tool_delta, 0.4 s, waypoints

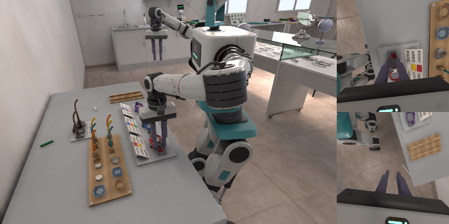R -76 314 1282, 0 100 0, -99 0 17, 28. L -50 496 642, 0 100 0, -94 0 -34, 26. Base. Camera 534, -2 48 88, 100 3 0

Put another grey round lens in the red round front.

R500500500500500500500 L499521476500500500524 B500500500
